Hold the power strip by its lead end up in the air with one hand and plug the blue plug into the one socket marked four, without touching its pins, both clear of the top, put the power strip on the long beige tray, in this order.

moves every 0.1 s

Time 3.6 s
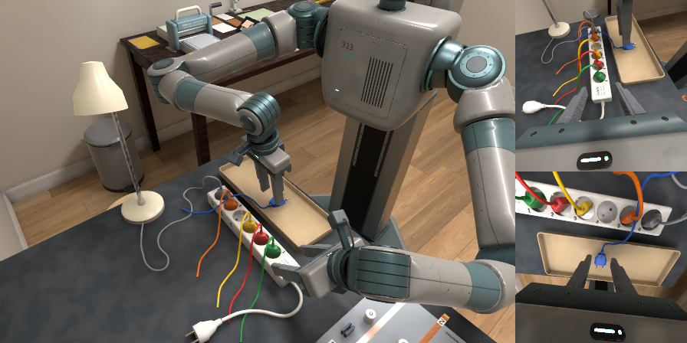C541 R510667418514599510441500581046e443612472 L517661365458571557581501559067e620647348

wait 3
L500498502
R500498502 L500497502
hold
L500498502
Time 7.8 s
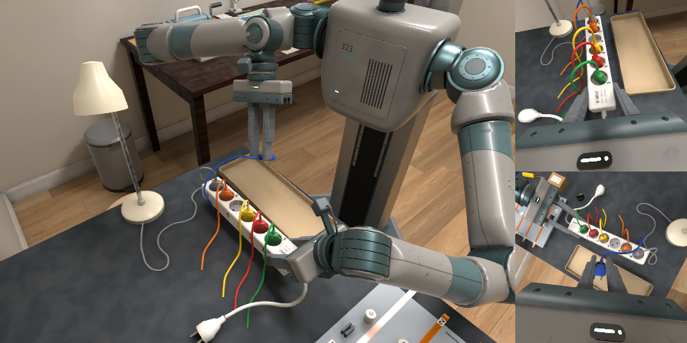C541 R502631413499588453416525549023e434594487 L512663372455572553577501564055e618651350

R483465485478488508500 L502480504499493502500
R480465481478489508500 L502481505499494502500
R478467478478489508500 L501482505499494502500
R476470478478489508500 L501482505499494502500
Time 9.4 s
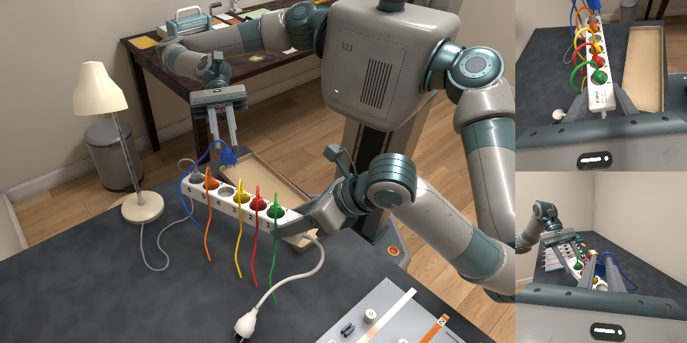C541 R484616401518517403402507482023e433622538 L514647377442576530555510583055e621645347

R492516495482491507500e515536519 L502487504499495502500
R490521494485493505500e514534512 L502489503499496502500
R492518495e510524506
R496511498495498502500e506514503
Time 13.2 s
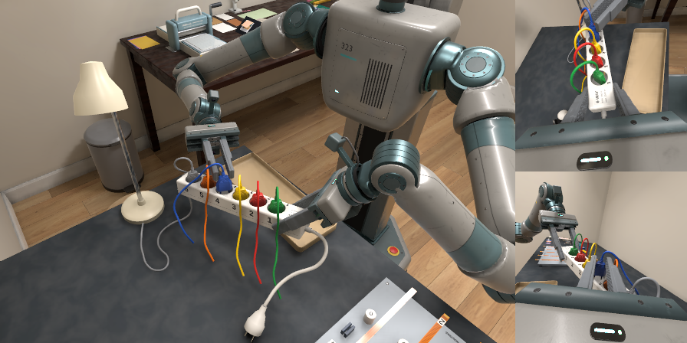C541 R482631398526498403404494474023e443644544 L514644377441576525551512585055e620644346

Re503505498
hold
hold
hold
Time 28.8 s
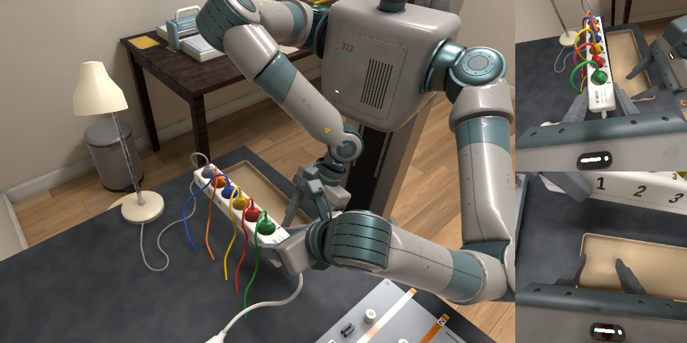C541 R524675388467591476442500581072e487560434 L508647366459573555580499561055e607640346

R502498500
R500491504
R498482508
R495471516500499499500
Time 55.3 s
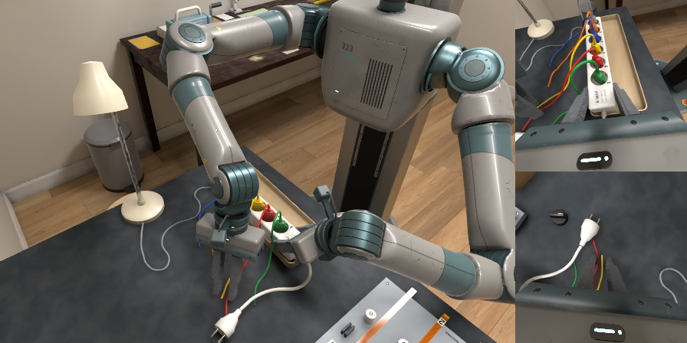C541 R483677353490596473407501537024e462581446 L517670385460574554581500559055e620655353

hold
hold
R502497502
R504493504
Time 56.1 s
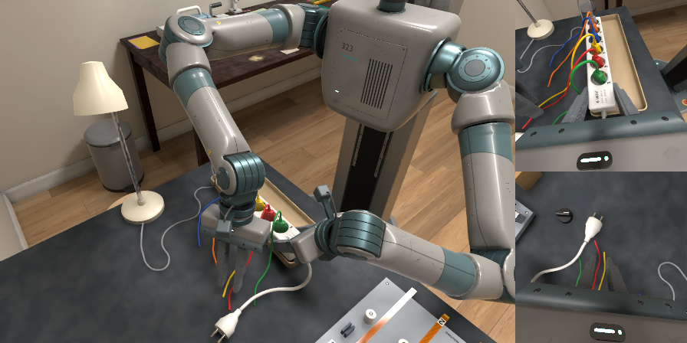C541 R486672356490596474408501539024e462577447 L517670385461574554581500558055e620655353

R505492506501501500500
hold
hold
hold
hold
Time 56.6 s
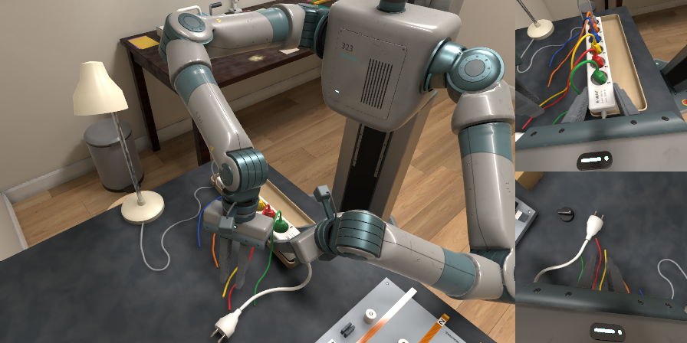C541 R487671357490596475408500539024e462576447 L517670385461574554581500558055e620655353

L500499502500500500511
hold
hold
L500500501
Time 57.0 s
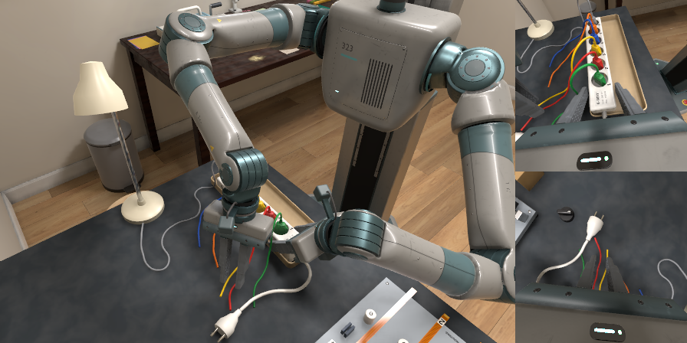C541 R487671357490596475408500539024e462576447 L517670385461574554581500558066e620655353

hold
hold
L502494499
L505486494
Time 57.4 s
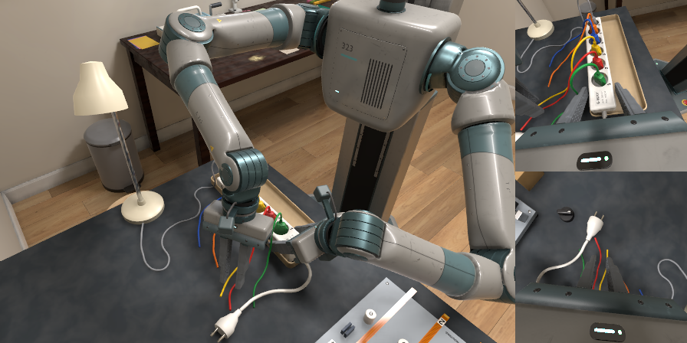C541 R487671357490596475408500539024e462576447 L517669385461574555581500558066e620655353

L511475486
L517466477
R504499503501501499500 L528461473
R512500506503503498500e506499495 L543460473
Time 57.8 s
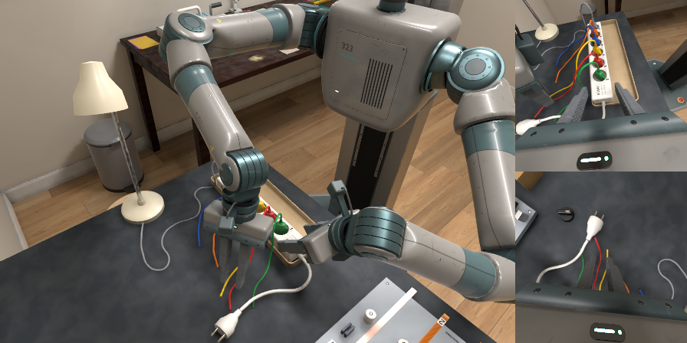C541 R488671357490597476408500540024e462576447 L522660378460574554581500559066e623650350

R522500511505505497500 L555461475
R530501515507507496500 L563462477
R535501518509508496500 L562465480
R536502518509509495500 L557469483
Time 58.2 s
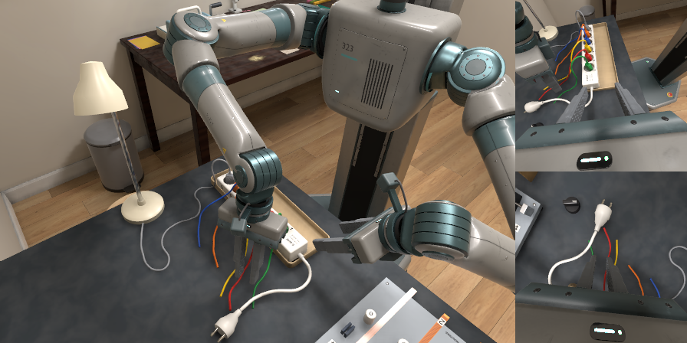C541 R496671361492598484411501546024e465575444 L541649371460574554581501559066e638642346

R532506516508508496500 L547474486
R523511512506506497500e511508489 L537479489
R514515508504503498500e508511491 L526485493
R506516505e505510494 L515491496
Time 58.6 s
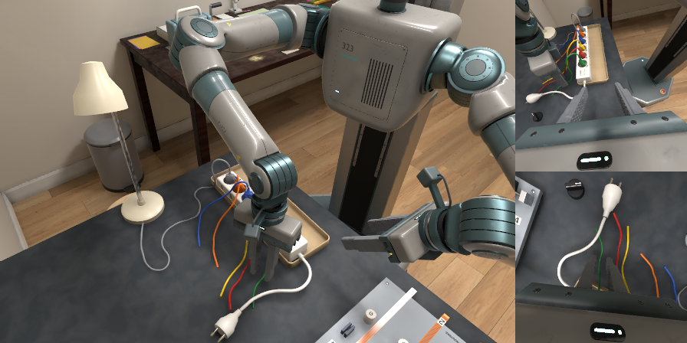C541 R503674364494599490414500551024e469576441 L551643368460574554581501559066e650636346

R502513503
hold
hold
hold
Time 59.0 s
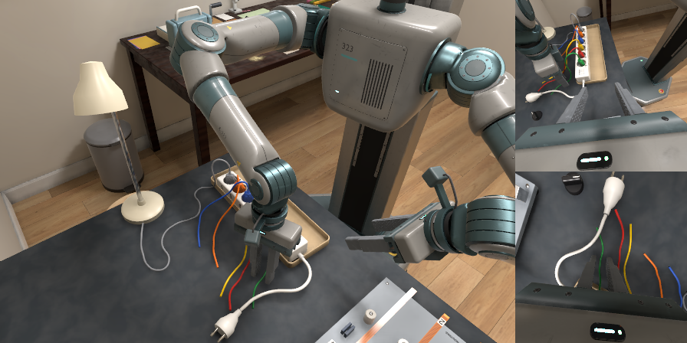C541 R504678365495599491414500552024e469578440 L553642367461574554581500558066e651635346

hold
hold
hold
R500499501
L500500501
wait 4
R500499501500500500476
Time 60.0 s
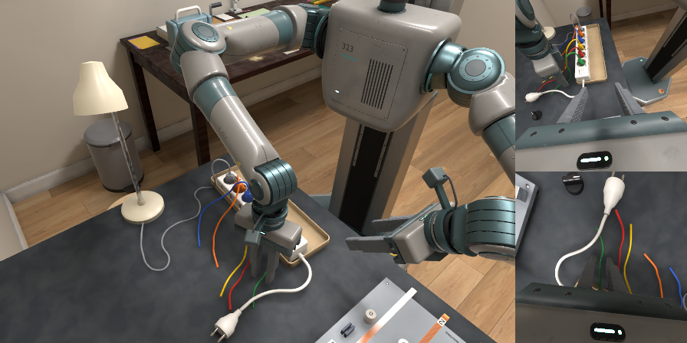C541 R504678365495599491414500551024e469578440 L553643367461574554581500558066e651635346

hold
hold
hold
R497499498499500501500
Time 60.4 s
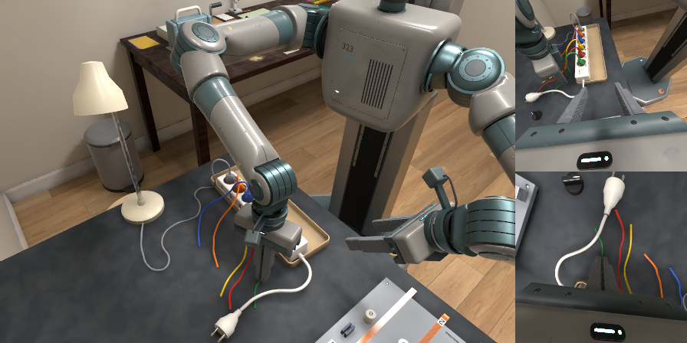C541 R504678364495599491414500551003e469578440 L553643367461574554581500558066e651635346

R491499493497499502500
R484499487495498503500
R480498482494498503500
R478498480493498504500
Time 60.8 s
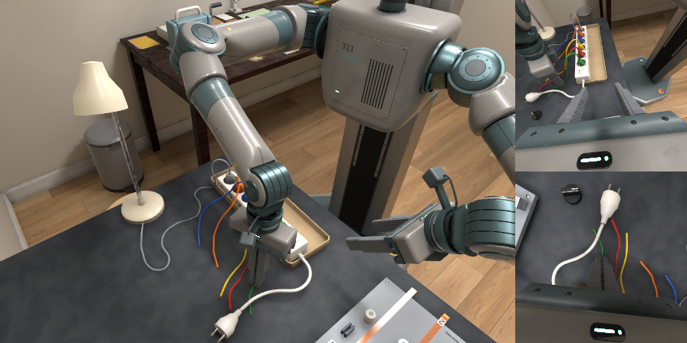C541 R499678360493599487413500550003e469579440 L553643367461574554581500558066e651635346

R479498478493498504500
R483498478493498504500e503502498
R485498480494498503500
R489498483495498503500
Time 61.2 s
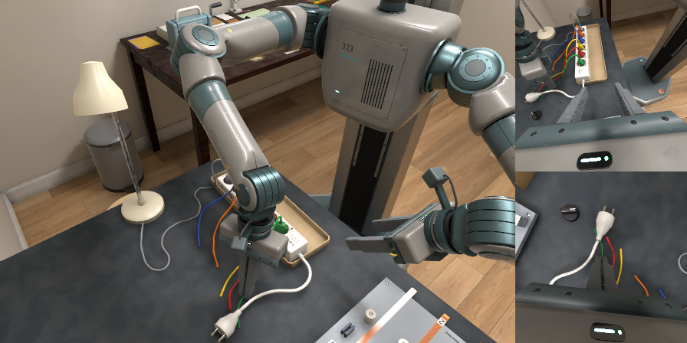C541 R494677354489597480412500548003e469580440 L553643367461574554581500558066e651635346

R491498488496498502500
R494498492497499502500
hold
hold
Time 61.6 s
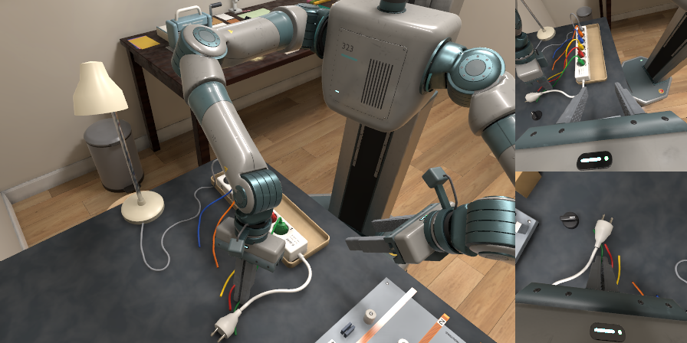C541 R492677351488597477412500547003e470580439 L553643367461574554581500558066e651635346

hold
hold
R500499501500500500515
hold
hold
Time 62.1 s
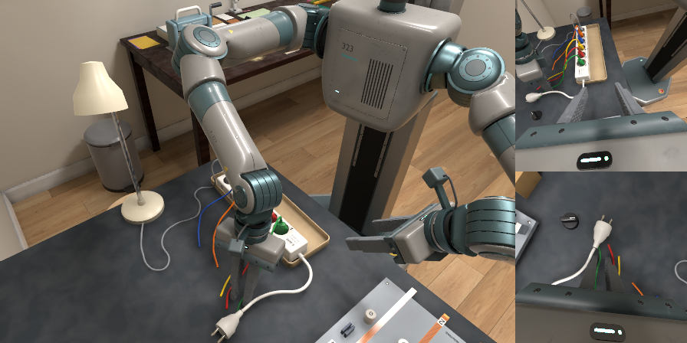C541 R492677351488597477412500547018e470580439 L553643367461574554581500558066e651635346

hold
R500495502
R499489503
R498480505499499500500
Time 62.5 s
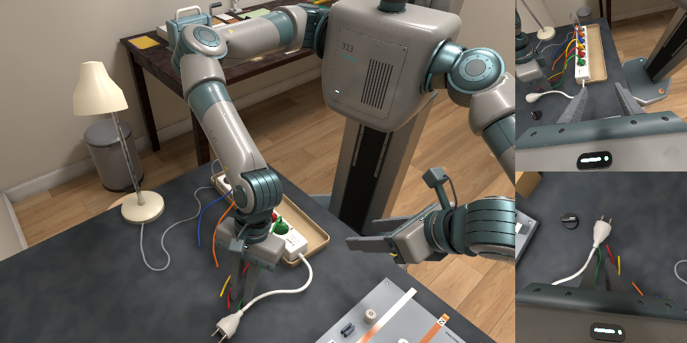C541 R492676351488597477412500547018e470580440 L553643367461574554581500558066e651635346

R497472507499497500500
R491472517500493500500
R482478533501486499500e470484532
R473488548501480499500e458488545
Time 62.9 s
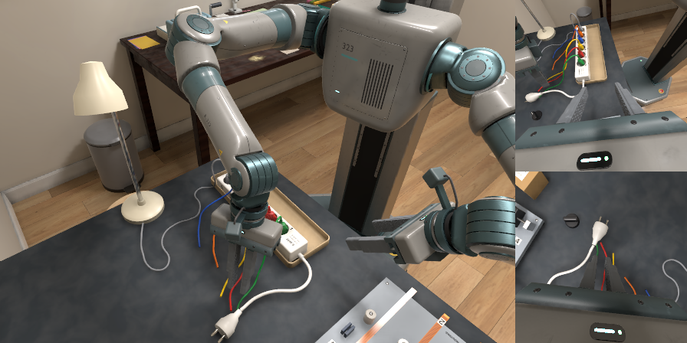C541 R490669354489597476409500542018e465575444 L553643367461574554581500558066e651635346

R468496558501476499500e452493554
R467503562501474499500e453500556
R468509561501474499500
R473514553501478499500
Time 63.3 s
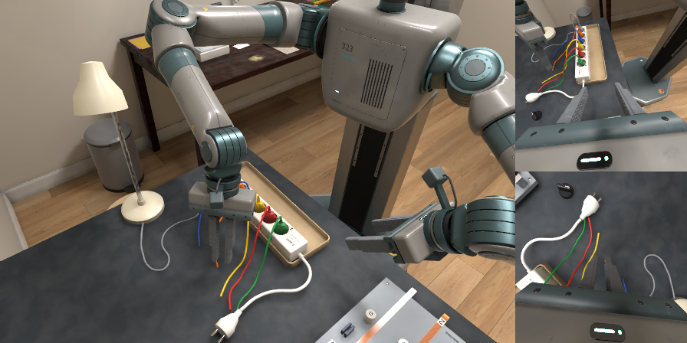C541 R480669372496597475401500517018e450573461 L553643367461574554581500558066e651635346

R479520540501483500500
R487522526
R494521514
R498516507
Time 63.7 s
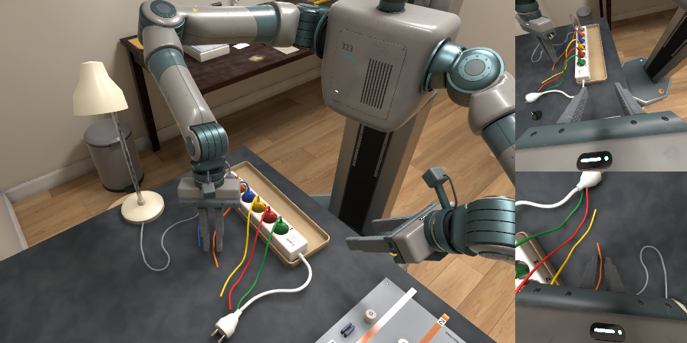C541 R475674381500597475400500503018e444577471 L553643367461574554581500558066e651635346

R499509503500499500500
hold
hold
hold
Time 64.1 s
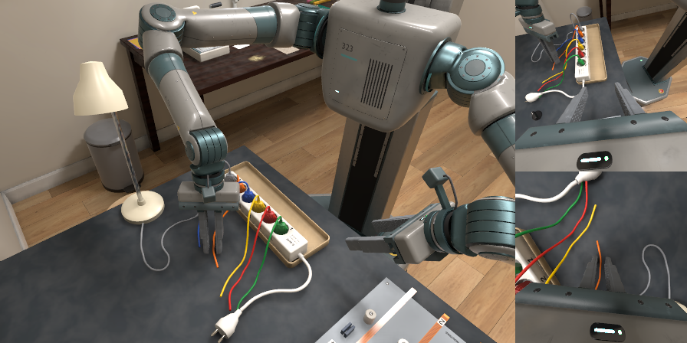C541 R474677382500597475400500502018e443579471 L553643367461574554581500558066e651635346

hold
R500499501500500500482
hold
hold
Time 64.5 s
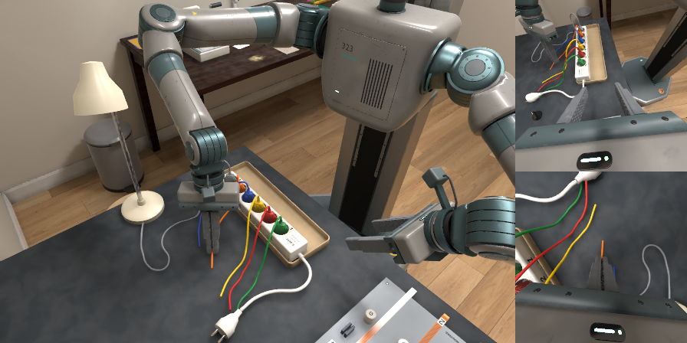C541 R474677382500597475400500502003e443579471 L553643367461574554581500558066e651635346

hold
R500499501500501500500
R495499499499508500500
R490498497497516501500e503498495
R486498495496522501500e504496494
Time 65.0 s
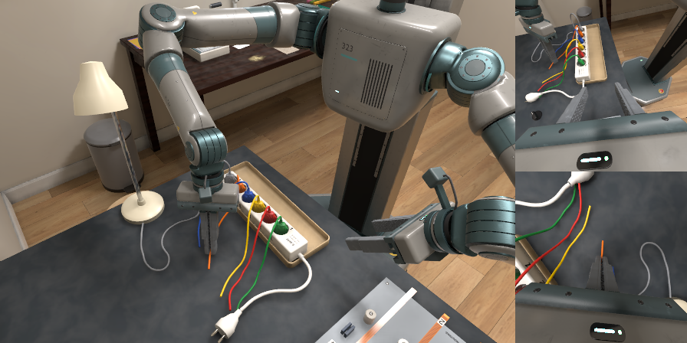C541 R473677382498597475400500508003e443578471 L553643367461574554581500558066e651635346

R484498494496526501500
R483498494496527501500
R482498494496527502500
R482498494496527502500
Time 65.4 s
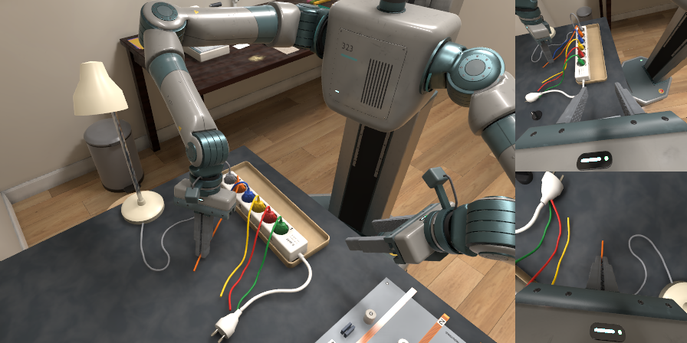C541 R468677379489596473407500538003e444577469 L553643367461574554581500558066e651635346

R483498495496526502500
R487498496497519501500
hold
hold
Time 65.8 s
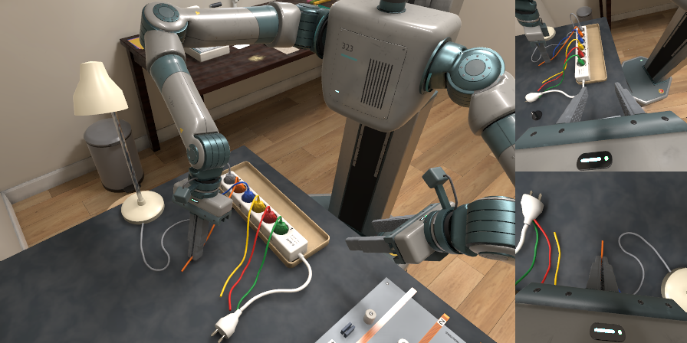C541 R464677378483595473416500555003e445577467 L553643367461574554581500558066e651635346

R499499501499502500500
hold
hold
hold
R500499501500500501537
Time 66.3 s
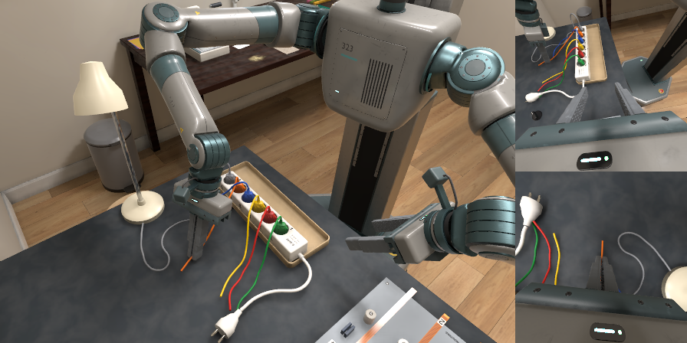C541 R464677378482595473417501556003e445577468 L553643367461574554581500558066e651635346

hold
hold
hold
R500497501
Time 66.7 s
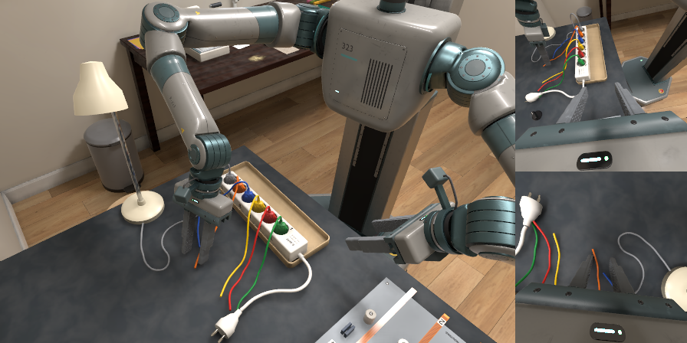C541 R464677378482594473417500556040e446577467 L553643367461574554581500558066e651635346

R501486502
R504472503e502482503
R507455504499501500500e503471506 Le496503500
R511443506499502500500e505463508
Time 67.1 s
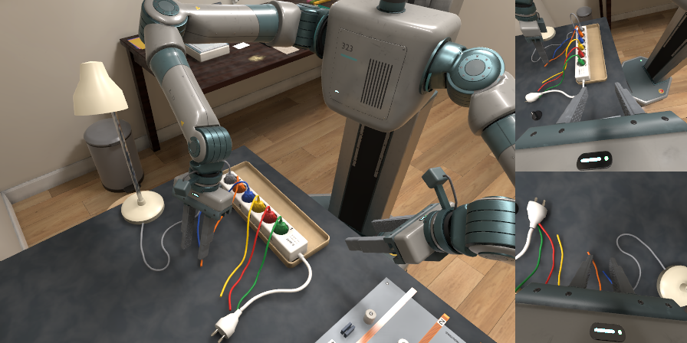C541 R464673378481594473417500556040e446573468 L553643367461574554581500558066e651635346

R515438511
R520438517500503500500
R526442525500503500500
R532447531500503500500
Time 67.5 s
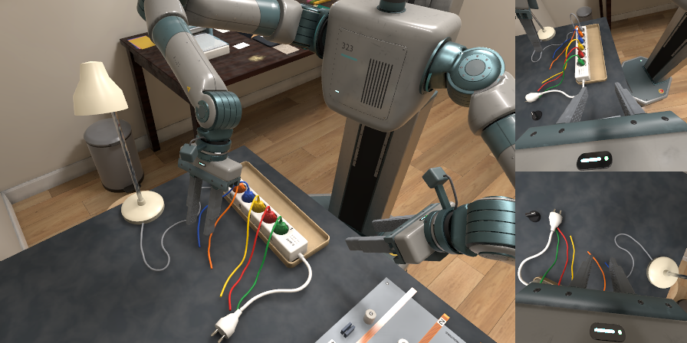C541 R470652382481594472419500558040e447560473 L553643367461574554581500558066e651636346

R536452536500503500500e507463517
R539456539500503500500e509463516
R540459541500503500500e511463516
R540461541500503500500
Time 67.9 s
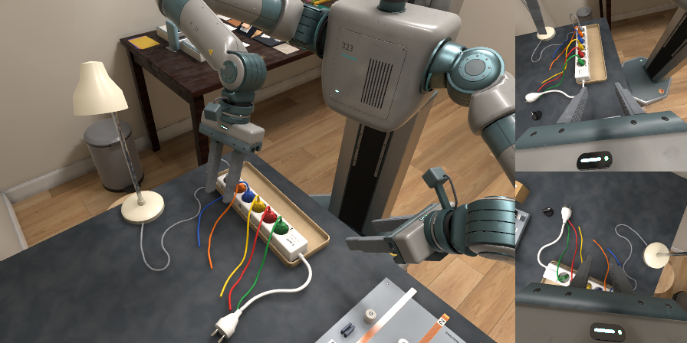C541 R481638392479594472421501561040e449549478 L553643367461574555581500558066e651636346

R536466537
R529472531501502500500
R519482521
hold
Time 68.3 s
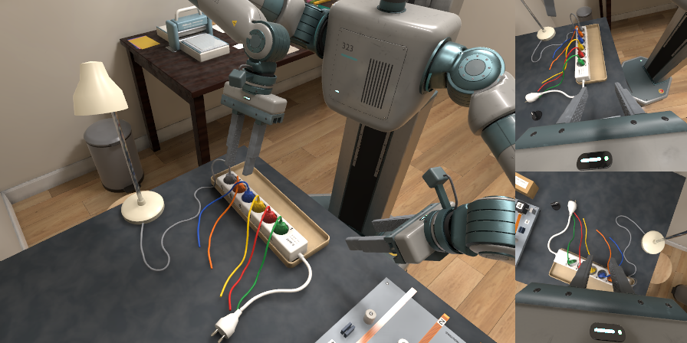C541 R491629402478594473422500563040e452540482 L553643367461574554581500558066e651636346

hold
hold
hold
hold
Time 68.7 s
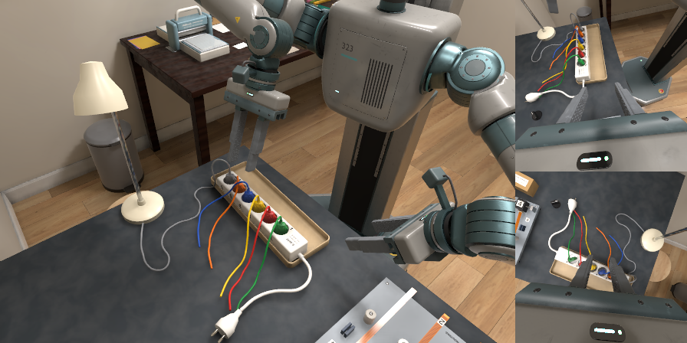C541 R492628403478594473422500563040e453540483 L553643367461574554581500558066e651636346

hold
hold
hold
hold
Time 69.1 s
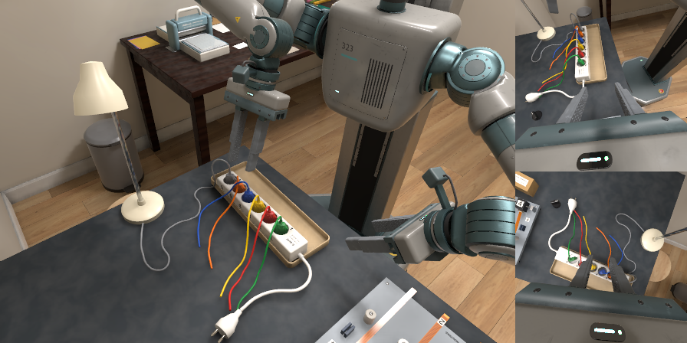C541 R492628403479594473422500563040e453540483 L553643367461574554581500558066e651636346

hold
hold
hold
hold
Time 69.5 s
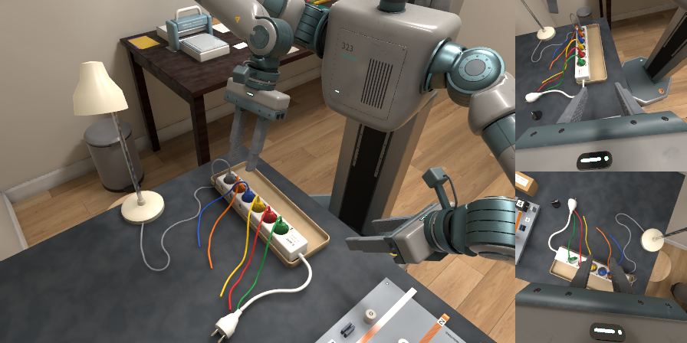C541 R492628403479594473422500563040e453540483 L553643367461574554581500558066e651636346

done
